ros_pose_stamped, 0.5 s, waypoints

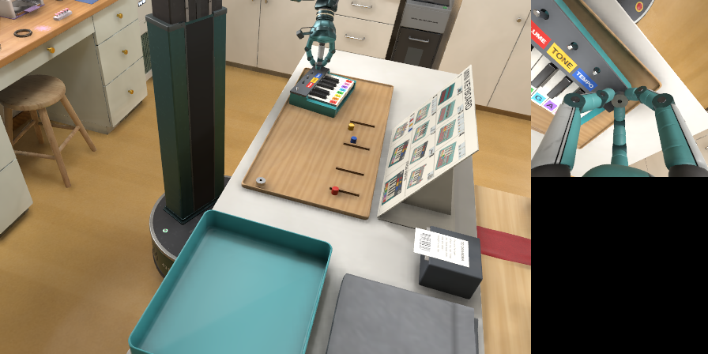R 130 384 854, 1 1 -100, -60 80 0, 19, tips 0 -17 152, 16 9 152, -16 9 152. Base. Camera 932 -874 1575, -47 59 -65, 74 66 7
pose: {position: {x: 0.1304, y: 0.3836, z: 0.8539}, orientation: {x: -0.316, y: 0.949, z: 0.003, w: 0.004}}
gripper: {position: 0.0190}
thumb: {thumb_x: 0.0000, thumb_y: -0.0170, thumb_z: 0.1520}
index: {index_x: 0.0155, index_y: 0.0090, index_z: 0.1522}
middle: {middle_x: -0.0159, middle_y: 0.0092, middle_z: 0.1518}
base: {forward: 0.0000, left: 0.0000, turn_left: 0.000}

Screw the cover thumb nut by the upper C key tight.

pose: {position: {x: 0.1309, y: 0.3847, z: 0.8547}, orientation: {x: 0.229, y: 0.973, z: 0.003, w: 0.001}}
gripper: {position: 0.0043}
thumb: {thumb_x: 0.0000, thumb_y: 0.0021, thumb_z: 0.1417}
index: {index_x: -0.0089, index_y: -0.0055, index_z: 0.1358}
middle: {middle_x: 0.0090, middle_y: -0.0058, middle_z: 0.1358}
